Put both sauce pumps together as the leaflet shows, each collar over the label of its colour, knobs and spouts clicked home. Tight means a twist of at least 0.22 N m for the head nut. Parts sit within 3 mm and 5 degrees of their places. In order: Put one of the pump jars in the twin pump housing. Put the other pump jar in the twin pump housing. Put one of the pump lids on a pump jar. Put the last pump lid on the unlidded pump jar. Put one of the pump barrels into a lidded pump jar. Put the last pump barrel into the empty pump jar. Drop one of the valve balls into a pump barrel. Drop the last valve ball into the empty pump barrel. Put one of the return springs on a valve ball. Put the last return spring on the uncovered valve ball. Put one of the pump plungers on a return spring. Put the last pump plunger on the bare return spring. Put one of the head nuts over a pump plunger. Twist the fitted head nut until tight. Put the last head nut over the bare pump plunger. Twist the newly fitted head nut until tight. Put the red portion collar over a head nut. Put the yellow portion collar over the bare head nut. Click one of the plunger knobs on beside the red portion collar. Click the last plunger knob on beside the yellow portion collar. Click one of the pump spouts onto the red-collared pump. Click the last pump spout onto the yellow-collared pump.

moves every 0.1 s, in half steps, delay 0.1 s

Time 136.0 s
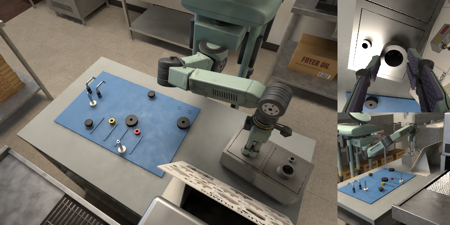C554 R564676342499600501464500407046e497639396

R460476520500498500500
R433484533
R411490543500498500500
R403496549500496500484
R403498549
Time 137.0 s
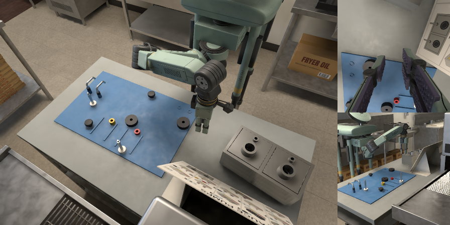C554 R522672363500600500468500405030e470645425

R398504549500496500500e470502598
R397504551500496500500e478500599
R400506548e486502589
R400506548503498501500e494496591
R400504548501496502500e499496585
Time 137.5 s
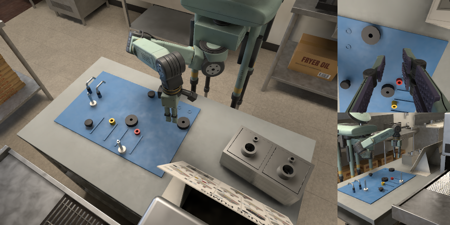C554 R495673376500600500471500404030e463647450

R400504548e499506573
R401506550501498502500e506498573
R398508549500498500500e507500568
R402506547500496500500e505508554
R400508548e510500551
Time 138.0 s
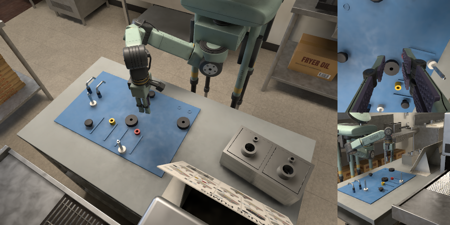C554 R468675389500600500474500404030e463648471

R398508549501498502500e511498545
R401508550501498502500e505508535
R401510550501496502500e502514528
R402510547e510494525
R402510547499498503500e508490516
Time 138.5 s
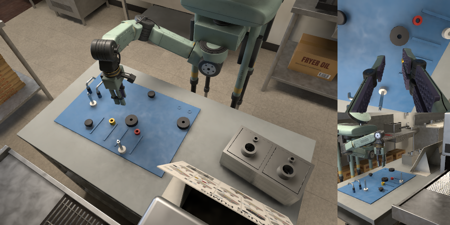C554 R441677403501600500477500403030e465650482

R400508548499498503500e502502511
R402512547500496500500
R399514547501496502500
R405514545
R413514542499498503500
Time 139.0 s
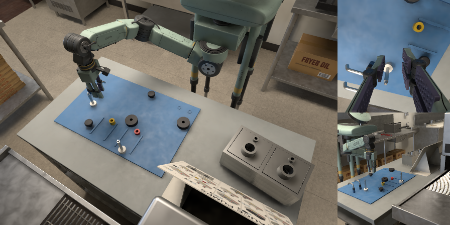C554 R414680416501600500479500402030e465651483

R423516535
R440516526501498502500
R460514515501498502500
R478512507
R489508502
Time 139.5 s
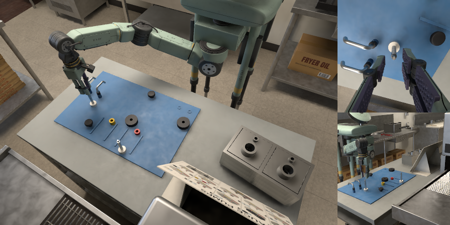C554 R398684424501600500481500402030e462654479

R497504499
hold
hold
R502520499
R502540499
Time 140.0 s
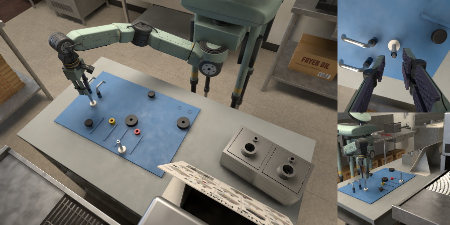C554 R398685424500600500481500402030e462654479

R499556498
R499562498
R500556500
R501542502
R500524500
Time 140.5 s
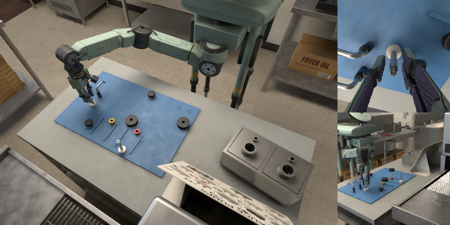C554 R398700424500600500481500402030e461661483

hold
hold
R500500500500500500470
hold
hold
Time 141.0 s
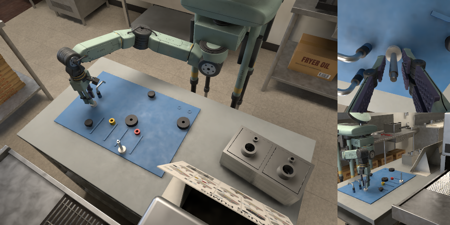C554 R398702424500600500481500402026e461663484

hold
hold
hold
hold
hold
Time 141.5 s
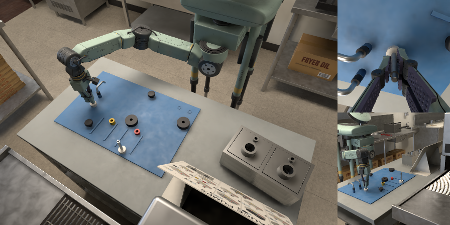C554 R398702424500600500481500402010e461663484

hold
hold
R500482500
R500466500
R502460499
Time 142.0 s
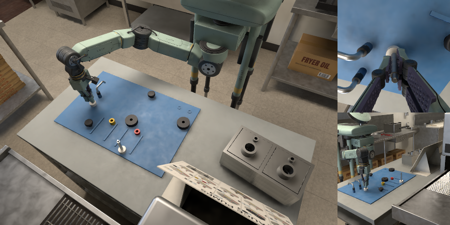C554 R398699424500600500481500402009e461662484

R502464499
R500478500
hold
hold
R518480490500498500500
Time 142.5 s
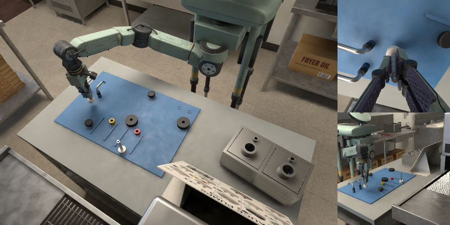C554 R398694424500600500481500402009e461659482

R539462479500494500500
R564456466500492500500
R585462454500490500500
R596468449500490500500
R598472448499490498500
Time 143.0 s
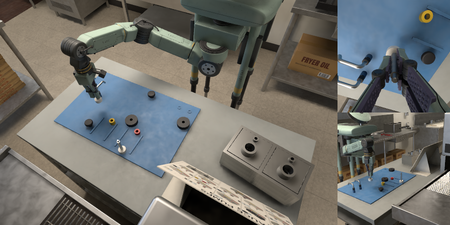C554 R413685415499600500487500401009e463655484

R599476447498490497500
R599478447499490498500
R599480447501490497500
R601480446501490497500
R600482444499490498500
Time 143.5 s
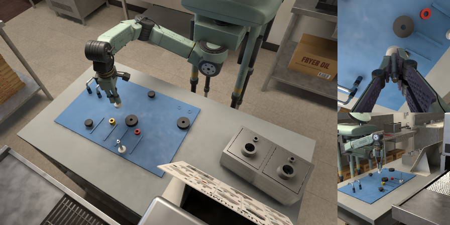C554 R439679402499600500496500400009e465650483

R600482444499488498500e503476469
R599484447499488498500e504474463
R599484447499490498500e504476459
R603484445499490498500e504474452
R598486446499490498500
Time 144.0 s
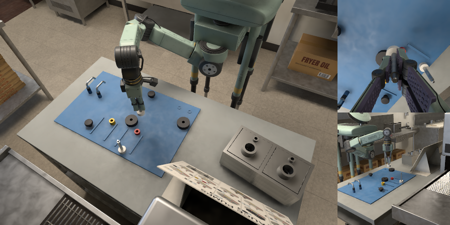C554 R466674387499600500506500400009e466644474

R599486447499490498500
R599486447499490498500
R603486445499490498500e506486423
R601488446500490500500e503498416
R601488446500490500500
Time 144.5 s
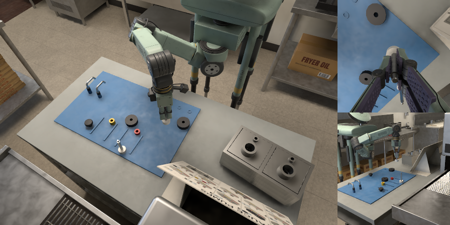C554 R493671373499600500516500401009e467638458

R598488446499490498500e516496412
R599488447499490498500e518504406
R599490447499490498500
R599490447499490498500e535498406
R599490447498490501500e539506404
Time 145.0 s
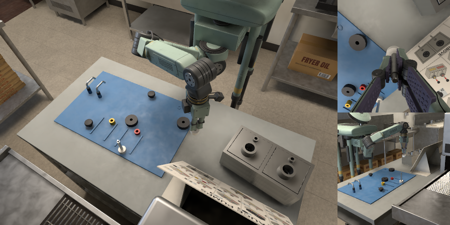C554 R519668358500600500525500403009e473636433

R600490444498488501500
R599492447499488498500
R598490448499490498500e562500417
R598490448497490499500e567512414
R599494447497490499500e576508420
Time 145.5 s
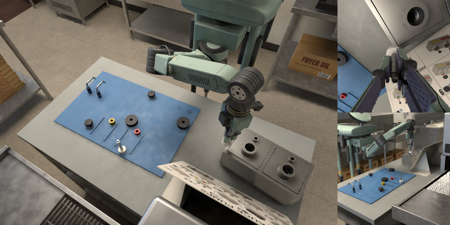C554 R546665344500600500534500406009e487636408

R599494447497490499500e583498434
R601492446497490499500
R601494446497490499500
R595498448498490501500
R587498451500490500500
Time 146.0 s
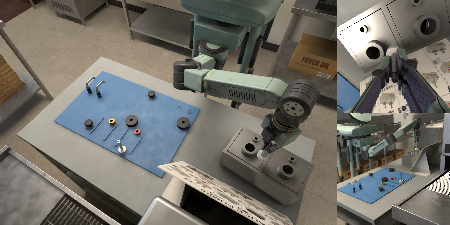C554 R573664330500600499543500410009e511637389

R577500457499492498500
R561504466497494499500
R539508476497496499500
R522508485
R507506493497498499500
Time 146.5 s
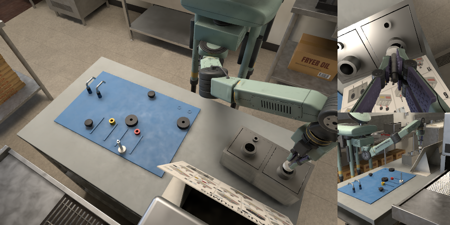C554 R590665321500600500548500412009e532639381

hold
hold
hold
R500504500502500499500
R500510500
R499512498
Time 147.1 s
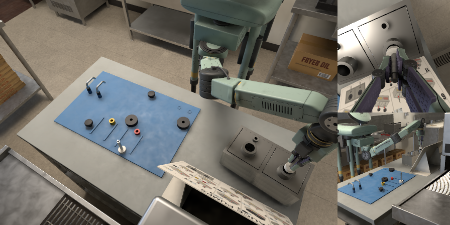C554 R591666320500600499549499413009e532639381

R497510499
R498510501
R500512500
hold
hold
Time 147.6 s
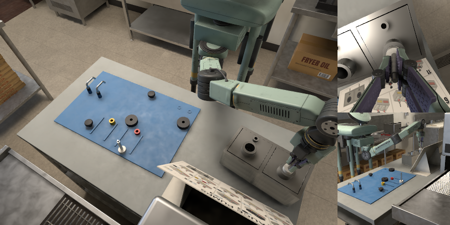C554 R590669320500600499549499413009e531640380

hold
R501514502
R500528500
R500534500
R500530500500500500527
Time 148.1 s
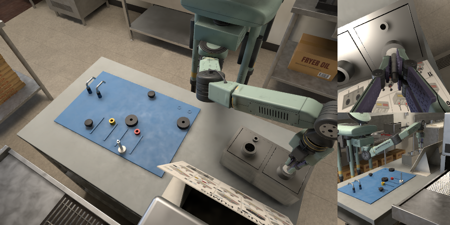C554 R591672320500600499549499413009e529642380

R500518500
hold
hold
hold
hold
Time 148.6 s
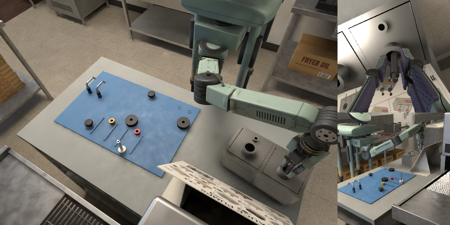C554 R591676320500600499549499413028e528644379

hold
hold
R497470499493500497500
R494438499488500496500
R482414498485498496500
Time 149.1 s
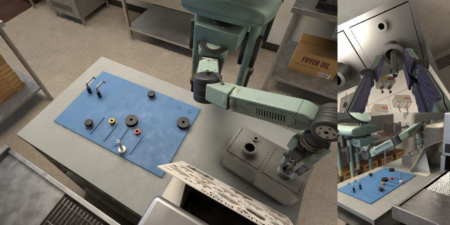C554 R590672320501600496549496413036e527642380

R464408493485498496494
R441412492490496500500
R423428494
R405448495499498503500
R397466497499498503500
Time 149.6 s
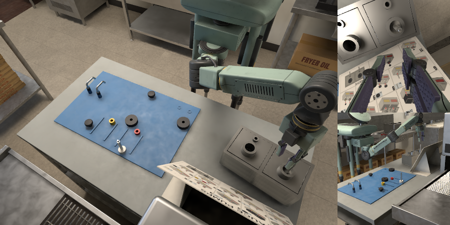C554 R576650319503599487551488415030e524633387

R389480500499496503500
R390492505501496504500
R386502507
R389508510501498504500
R392514512501498504500
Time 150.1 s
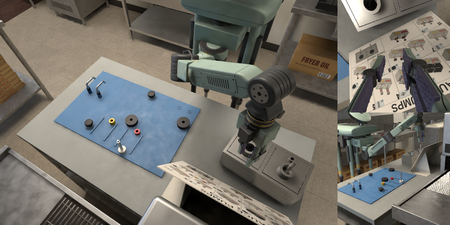C554 R546647320501599487553489416030e509632394

R394516514501498504500
R390520519501498504500
R394524521502496503500
R393528524502496503500
R394528526502498503500
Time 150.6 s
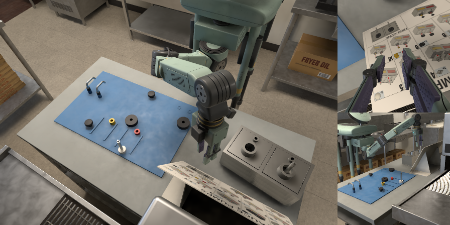C554 R518652325498599487556491418030e491636404

R395530530501498504500
R396532532502498503500
R401534533502498503500
R400534534502498503500
R400536538502496503500
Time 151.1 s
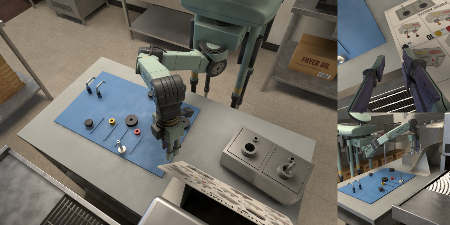C554 R490661333495599488558493419030e477642416

R404536541502496503500
R401538543502498503500
R407538544502498503500
R407540548502498503500
R410542549502498503500
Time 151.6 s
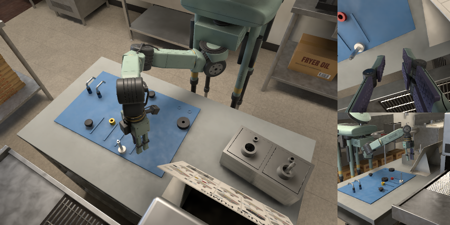C554 R464671344493599490561496421030e467649430

R415542550506496501500e481510551
R423542550508496497500e486508543
R437536543510498493500e490512524
R453532534510500490500
R471524522510500493500
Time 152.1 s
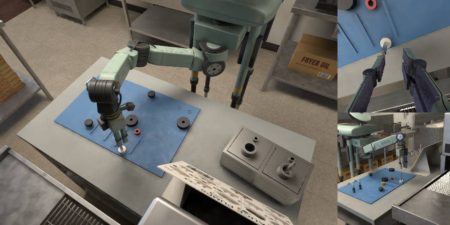C554 R444681357497600496563499422030e461654442

R485518513507498496500e502498499
R493510504e503492501
R497502502502500499500
hold
hold
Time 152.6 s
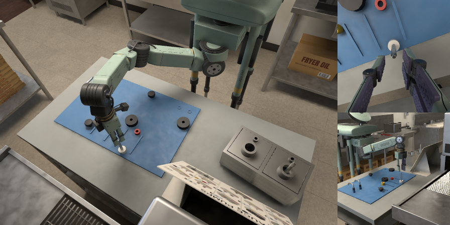C554 R441685359500600500563500422030e461654442

R500520500
R500542500
R499558498
R499562498e492518513
R500556500e497504517
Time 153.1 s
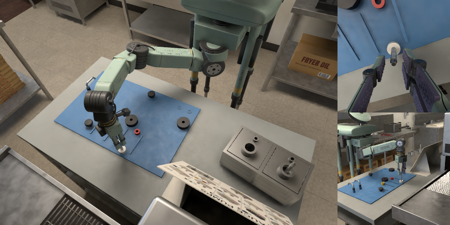C554 R441694359500600500563500422030e460658443

R501542502e497502514
R501522502
R500508500
hold
R500500500500500500470
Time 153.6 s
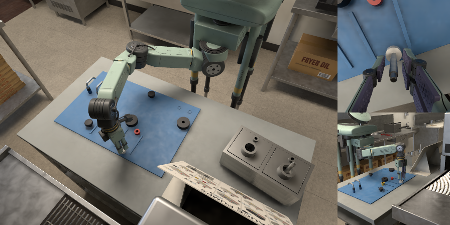C554 R441702359500600500563500422030e459659446

hold
hold
hold
hold
hold
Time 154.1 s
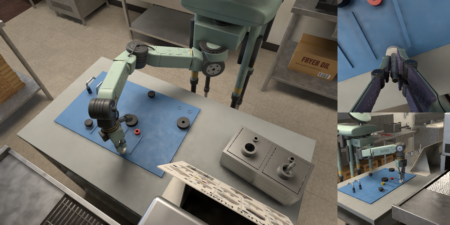C554 R441702359500600500563500422010e459659446

hold
hold
hold
hold
R500482500
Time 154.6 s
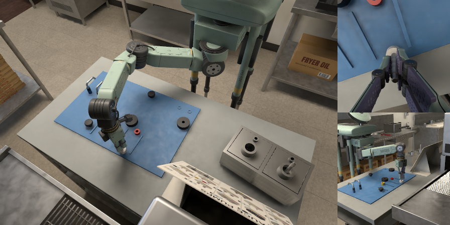C554 R441702359500600500563500422009e459659446

R500466500
R500460500
R500466500
R500478500
hold
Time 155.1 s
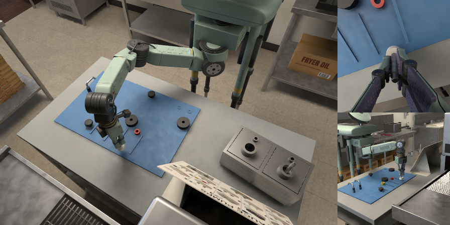C554 R441694359500600500563500422009e460656445

hold
hold
R522486497
R546470493
R574460488
R590464487
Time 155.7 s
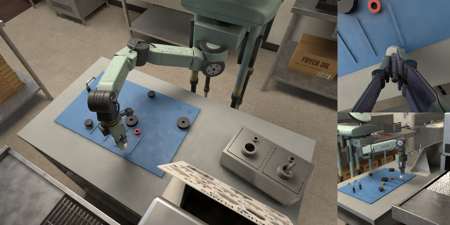C554 R446691358500600500563500422009e461653444

R599466486
R600468488
R604470485
R604472485
R604472485
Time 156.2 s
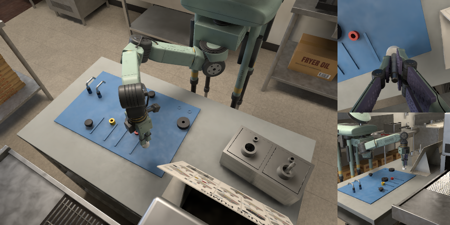C554 R471682355499600500563500422009e464647441

R604474485499500498500
R604474485e526470470
R604474485
R602476487e524488453
R601478485e520502443
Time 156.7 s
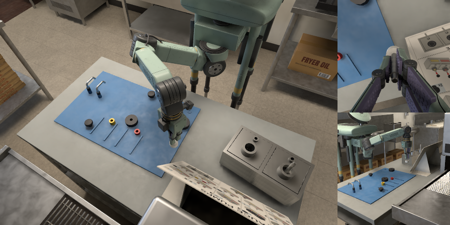C554 R499675351500600499563500422009e471639433

R604478485
R605476484
R605476484e538498438
R604480485e538504435
R604482485
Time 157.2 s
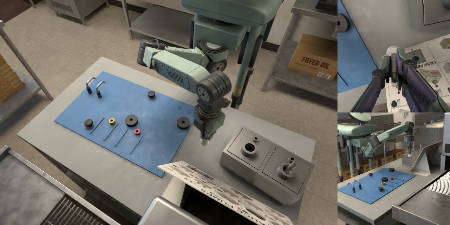C554 R527668347500600499563500422009e479637417

R604482485
R599484486499500498500e552502441
R590488487e550510442
R577494489
R562498492
